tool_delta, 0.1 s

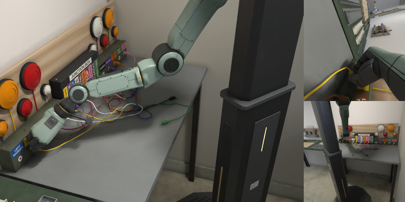R -437 829 999, -60 77 23, -36 0 -93, 0, tips 22 43 149, 21 69 150, 8 54 76, -13 52 68. Base. Camera 880, -1 54 84, 100 1 0

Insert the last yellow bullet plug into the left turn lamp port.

R495498505500500500500t503525491i504476490m500499501r500499500 B500500500
